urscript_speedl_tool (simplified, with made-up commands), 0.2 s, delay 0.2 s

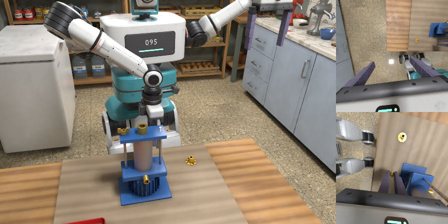R -45 610 833, 0 100 0, 28 0 -96, 16. L 348 285 979, 0 100 0, -93 0 -36, 128. Base. Camera 732, 1 50 86, 100 -2 0

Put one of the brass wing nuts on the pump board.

right: speedl(in_tool([-0.001, -0.022, 0.171, 0.00, 0.03, 0.07]), a=5)
right: rq_move(255)
left: speedl(in_tool([0.000, 0.000, 0.000, 0.00, 0.00, 0.00]), a=5)
left: rq_move(0)
set_base([0.000, 0.000, 0.00])
